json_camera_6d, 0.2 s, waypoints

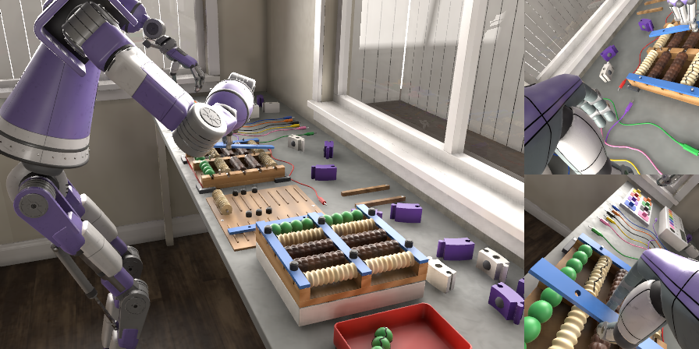R -105 -91 1538, 1 92 40, -32 -37 87, 6, tips 15 31 124, 16 60 125, 6 44 66, -10 41 58. L -263 -302 1778, 1 92 39, -98 -7 19, 61, tips 15 -9 124, 21 -85 125, 4 -85 125, -12 -85 122. Base. Camera 611, -1 -92 -39
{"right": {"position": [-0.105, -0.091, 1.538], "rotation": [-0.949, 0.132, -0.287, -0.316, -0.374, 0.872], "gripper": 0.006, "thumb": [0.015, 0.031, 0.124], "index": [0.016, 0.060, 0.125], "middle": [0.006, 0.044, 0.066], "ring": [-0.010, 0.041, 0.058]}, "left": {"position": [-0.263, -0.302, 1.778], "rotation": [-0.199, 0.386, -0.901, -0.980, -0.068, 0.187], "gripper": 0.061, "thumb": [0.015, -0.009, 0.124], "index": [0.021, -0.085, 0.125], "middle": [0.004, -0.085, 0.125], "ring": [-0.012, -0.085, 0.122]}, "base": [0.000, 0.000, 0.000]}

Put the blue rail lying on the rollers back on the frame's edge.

{"right": {"position": [-0.087, -0.069, 1.490], "rotation": [-0.948, 0.130, -0.289, -0.317, -0.372, 0.872], "gripper": 0.000, "thumb": [0.017, 0.049, 0.118], "index": [0.019, 0.043, 0.119], "middle": [0.006, 0.044, 0.063], "ring": [-0.010, 0.041, 0.057]}, "left": {"position": [-0.264, -0.302, 1.778], "rotation": [-0.198, 0.386, -0.901, -0.980, -0.069, 0.186], "gripper": 0.061, "thumb": [0.015, -0.009, 0.124], "index": [0.021, -0.085, 0.125], "middle": [0.004, -0.085, 0.125], "ring": [-0.012, -0.084, 0.122]}, "base": [0.000, 0.000, 0.000]}
